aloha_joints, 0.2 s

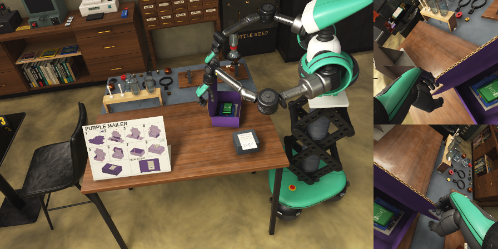R joints 107 33 -108 77 90 -70 48, 586 -152 1017, -32 2 -95, 95 -6 -32, 23, tips 15 27 124, 21 66 125, 4 65 125, -12 65 122, -28 68 109. L joints 81 29 -68 73 62 -87 39, 597 135 1013, -31 0 -95, -95 1 31, 28, tips 15 -25 125, 21 -68 126, 4 -68 126, -12 -68 122, -28 -70 109. Torso joints 301. Base. Camera 373 1442 2069, 20 -71 -67, -98 -16 -12
[1.415, 0.503, -1.181, 1.276, 1.089, -1.521, 0.677, 0.29, 0.015, -0.025, 0.125, 0.021, -0.068, 0.126, 0.004, -0.068, 0.126, -0.012, -0.068, 0.122, -0.028, -0.070, 0.109, 1.875, 0.580, -1.889, 1.349, 1.566, -1.214, 0.841, 0.24, 0.015, 0.027, 0.124, 0.021, 0.066, 0.125, 0.004, 0.065, 0.125, -0.012, 0.065, 0.122, -0.028, 0.068, 0.109, 0.301, 0.000, 0.000, 0.000]

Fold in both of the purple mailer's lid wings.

[1.388, 0.510, -1.185, 1.285, 1.073, -1.496, 0.688, 0.20, 0.016, -0.032, 0.123, 0.021, -0.061, 0.124, 0.004, -0.063, 0.124, -0.012, -0.065, 0.122, -0.028, -0.068, 0.109, 1.850, 0.580, -1.894, 1.351, 1.547, -1.191, 0.851, 0.13, 0.016, 0.033, 0.123, 0.021, 0.063, 0.125, 0.004, 0.063, 0.125, -0.012, 0.065, 0.122, -0.028, 0.068, 0.109, 0.301, 0.000, 0.000, 0.000]
